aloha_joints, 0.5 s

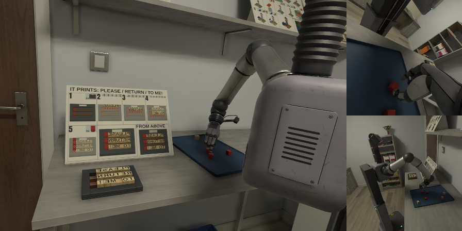R joints 146 45 -33 95 10 -64 -152, 315 -389 50, 0 0 -100, -10 100 0, 17, tips 13 19 105, 13 60 105, 6 36 62, -8 34 56. Torso joints 821. Base. Camera 74 439 379, 46 -86 -23, -86 -49 10
[2.555, 0.786, -0.575, 1.659, 0.176, -1.108, -2.656, 0.21, 0.013, 0.019, 0.105, 0.013, 0.060, 0.105, 0.006, 0.036, 0.062, -0.008, 0.034, 0.056, 0.821, 0.000, 0.000, 0.000]

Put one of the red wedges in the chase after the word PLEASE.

[2.494, 0.829, -0.533, 1.635, 0.165, -1.071, -2.664, 0.21, 0.013, 0.018, 0.105, 0.013, 0.060, 0.105, 0.006, 0.037, 0.061, -0.008, 0.034, 0.056, 0.821, 0.000, 0.000, 0.000]
